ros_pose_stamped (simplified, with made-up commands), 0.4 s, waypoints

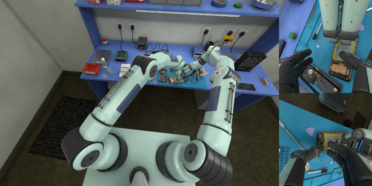R 742 -331 39, -8 43 -90, -18 88 43, 9, tips 0 -16 177, 15 15 178, -15 15 178. L 757 -244 50, 45 -21 -87, -83 -46 -32, 85, tips 0 55 176, 15 -53 178, -15 -53 178. Camera 37 7 828, 52 6 -85, 11 -99 0
right_pose: {position: {x: 0.7423, y: -0.3309, z: 0.0391}, orientation: {x: 0.099, y: -0.970, z: -0.222, w: 0.021}}
right_gripper: {position: 0.0086}
right_thumb: {thumb_x: 0.0000, thumb_y: -0.0161, thumb_z: 0.1767}
right_index: {index_x: 0.0152, index_y: 0.0150, index_z: 0.1783}
right_middle: {middle_x: -0.0152, middle_y: 0.0150, middle_z: 0.1783}
left_pose: {position: {x: 0.7570, y: -0.2436, z: 0.0500}, orientation: {x: -0.814, y: 0.520, z: -0.257, w: 0.032}}
left_gripper: {position: 0.0849}
left_thumb: {thumb_x: 0.0000, thumb_y: 0.0546, thumb_z: 0.1765}
left_index: {index_x: 0.0152, index_y: -0.0528, index_z: 0.1779}
left_middle: {middle_x: -0.0152, middle_y: -0.0528, middle_z: 0.1779}

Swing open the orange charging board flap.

right_pose: {position: {x: 0.7421, y: -0.3287, z: 0.0420}, orientation: {x: 0.099, y: -0.970, z: -0.223, w: 0.022}}
right_gripper: {position: 0.0059}
right_thumb: {thumb_x: 0.0000, thumb_y: -0.0139, thumb_z: 0.1758}
right_index: {index_x: 0.0152, index_y: 0.0155, index_z: 0.1779}
right_middle: {middle_x: -0.0152, middle_y: 0.0155, middle_z: 0.1779}
left_pose: {position: {x: 0.7572, y: -0.2435, z: 0.0465}, orientation: {x: -0.813, y: 0.520, z: -0.258, w: 0.036}}
left_gripper: {position: 0.0871}
left_thumb: {thumb_x: 0.0000, thumb_y: 0.0572, thumb_z: 0.1770}
left_index: {index_x: 0.0152, index_y: -0.0524, index_z: 0.1783}
left_middle: {middle_x: -0.0152, middle_y: -0.0524, middle_z: 0.1783}
